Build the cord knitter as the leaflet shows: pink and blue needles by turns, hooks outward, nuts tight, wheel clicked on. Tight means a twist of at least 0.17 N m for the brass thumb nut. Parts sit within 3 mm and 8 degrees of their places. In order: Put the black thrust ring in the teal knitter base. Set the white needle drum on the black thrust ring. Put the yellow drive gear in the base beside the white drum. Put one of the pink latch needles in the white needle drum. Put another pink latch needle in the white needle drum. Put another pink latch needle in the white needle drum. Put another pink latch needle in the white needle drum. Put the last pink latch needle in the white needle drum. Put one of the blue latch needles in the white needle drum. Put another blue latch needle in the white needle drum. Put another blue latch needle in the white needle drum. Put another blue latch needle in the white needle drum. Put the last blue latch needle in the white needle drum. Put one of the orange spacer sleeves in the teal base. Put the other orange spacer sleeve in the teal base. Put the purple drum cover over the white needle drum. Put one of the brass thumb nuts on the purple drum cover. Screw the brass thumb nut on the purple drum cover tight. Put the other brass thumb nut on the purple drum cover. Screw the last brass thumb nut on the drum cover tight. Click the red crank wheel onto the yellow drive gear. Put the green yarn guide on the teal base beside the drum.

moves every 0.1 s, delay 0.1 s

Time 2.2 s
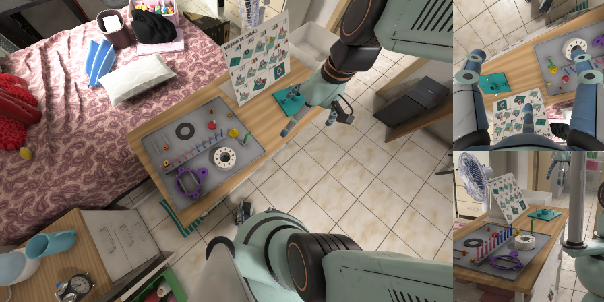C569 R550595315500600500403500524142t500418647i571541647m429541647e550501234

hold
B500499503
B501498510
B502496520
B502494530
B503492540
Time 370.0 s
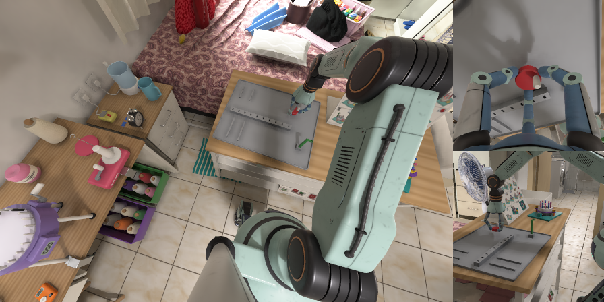C569 R582662371500600500522500402041t500472646i524514646m474515646e565548302

hold
R500495500
R500490500
R500481500
R500473499
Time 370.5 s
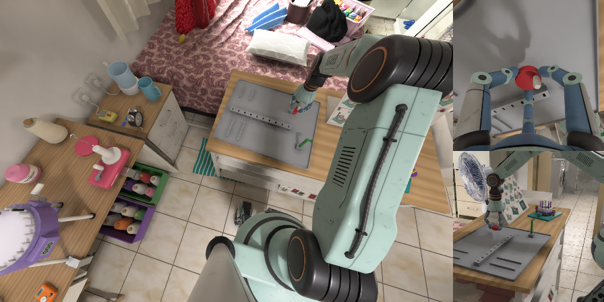C569 R582660371500600500522500402041t500472646i524514646m474515646e565547301

R503467498
R507465495
R515472490
R524482484500501500500
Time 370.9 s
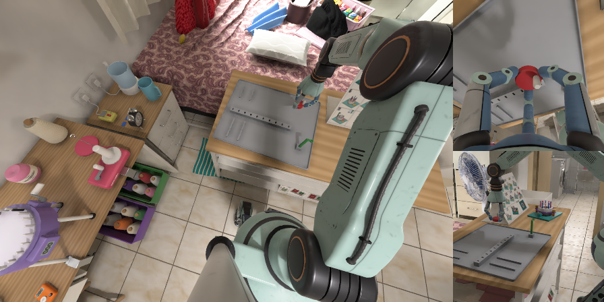C569 R583646369500600500522500402041t500472646i524514646m474515646e565540296

R532492479500502500500
R537498476499502500500
R538500474499502500500
R539500474500502500500
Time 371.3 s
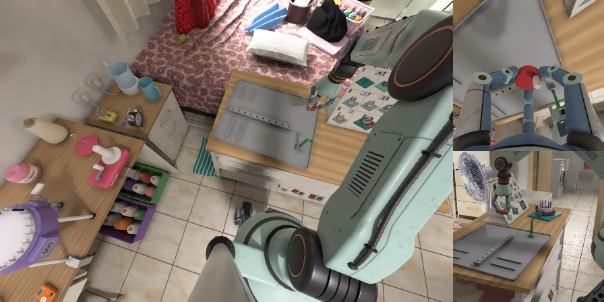C569 R596642361500600500520500402041t500472646i524514646m474515646e570535291

R538500474500502500500
R539500474500502499500
R538500475500502499500
R538500474500503500500
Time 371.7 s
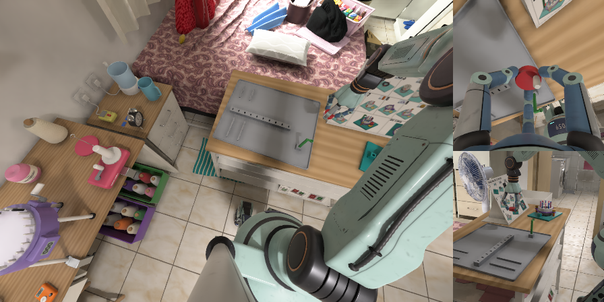C569 R613642350500600501517501401041t500472646i524514646m474515646e577532286

R539500474
R539500474499502499500
R539500474499502499500
R539500474500502500500
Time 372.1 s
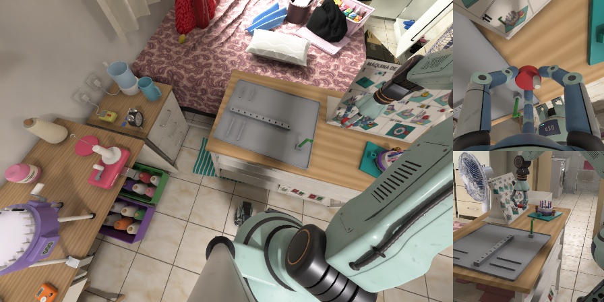C569 R630642339500600500513500401041t500472646i524514646m474515646e585532281

R539500474500502500500
R538500474500503499500
R538500474
R538500474500502500500
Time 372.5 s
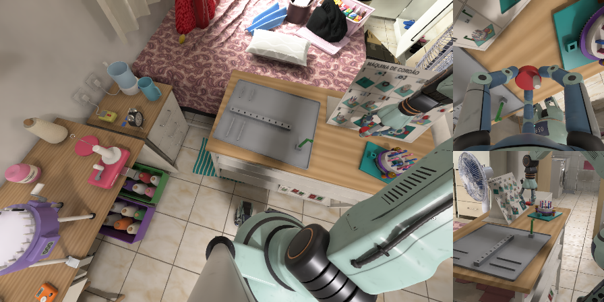C569 R647642328500600501510501400041t500472646i524514646m474515646e593533276

R539500474500502500500
R539500474500502499500i490494496m512494496
R538500474499502499500
R538500475500502499500
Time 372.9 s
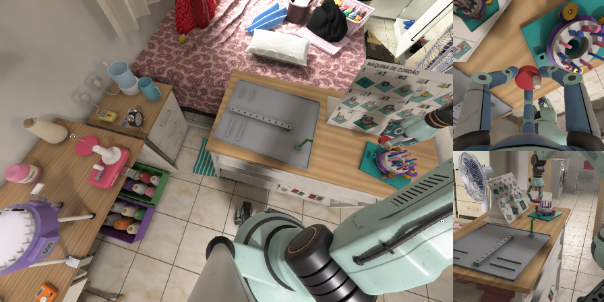C569 R664642317500600501507501400041t500472646i524514646m474515646e602537272

R539501474500503500500
R539500474
R539500474500502499500
R538500474500502499500
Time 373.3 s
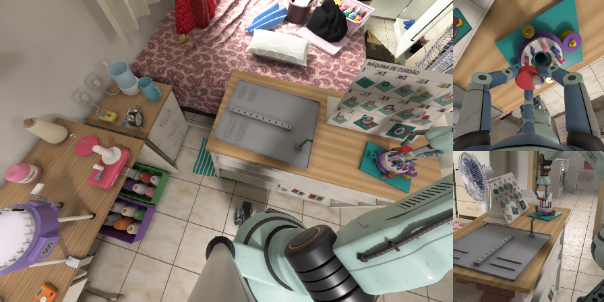C569 R681642306500600501504501400041t500472646i524514646m474516646e611543267

R537501475500502500500
R535503477500502500500
R527510482500502499500
R519518487
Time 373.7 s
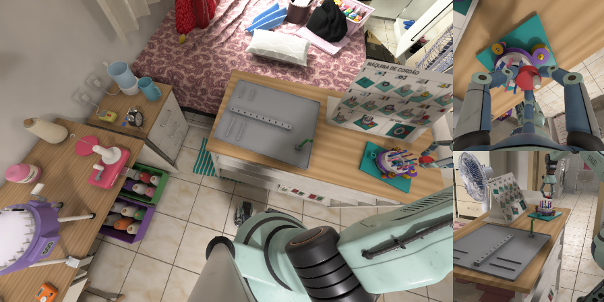C569 R697642295500600501500501400041t500472646i524514646m474516646e621553262

R510524494
R504527498
R501521500
R500513500
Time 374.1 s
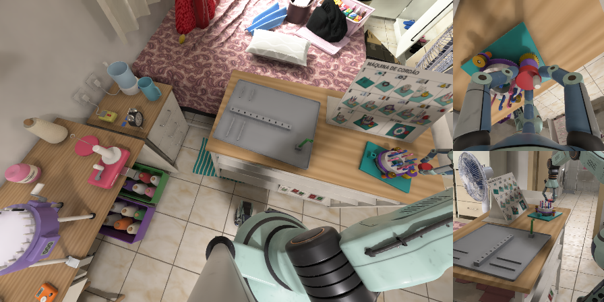C569 R702652291500600501500501400041t500472646i524514646m474516646e625561261

R499506500
hold
R500500500
hold
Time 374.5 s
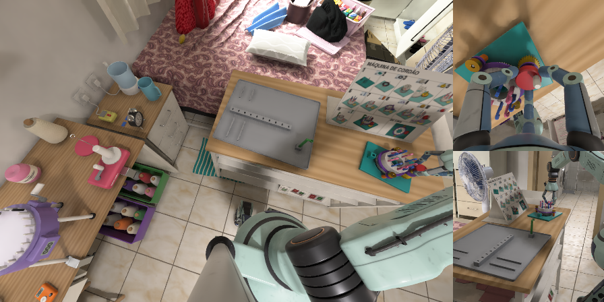C569 R702655291501600501500501400041t500472646i524514646m474516646e626562261

hold
R499502499i489495496m511492495
R497505498500501499500
R498507498
R499507499
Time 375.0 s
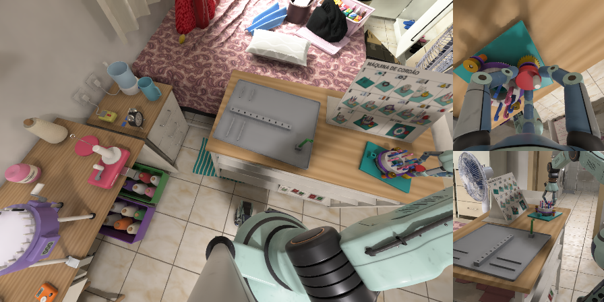C569 R702656291501600501499501400041t500472646i524514646m474515646e625562261

R500505500
hold
hold
Rm511494496
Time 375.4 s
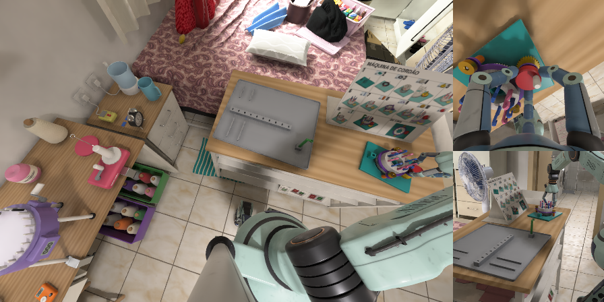C569 R701658291502600501499501400041t500472646i524514646m474515646e626562261

R500500500
R500502500
R500504500
R500506500
R500505500
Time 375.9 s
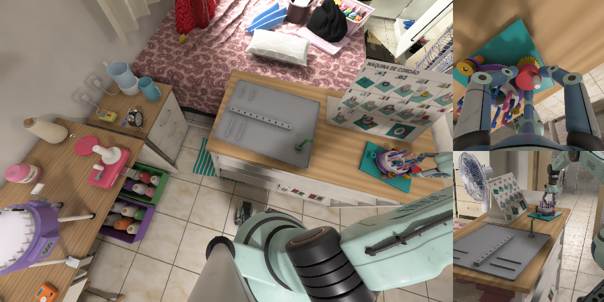C569 R701660291502600501499501400041t500472646i524514646m474515646e626563261

R500504500
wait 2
R500502500
R500500500
R500498500
R500496500
hold
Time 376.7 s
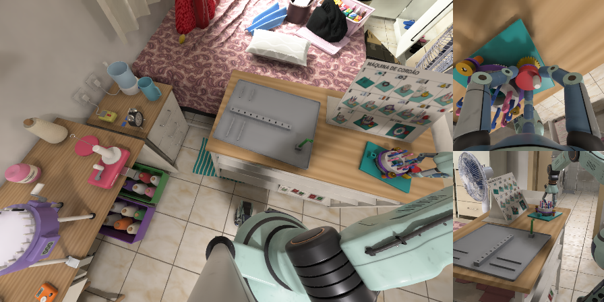C569 R701660291501600501499501400041t500472646i523514646m474515646e626563261

hold
R500499500
R500501500t500506498i492496497m508495497
R500501500t500502499i497499499m503498499
Rt500499500i501501500m499501500
Rt500497500i503502500m498502500
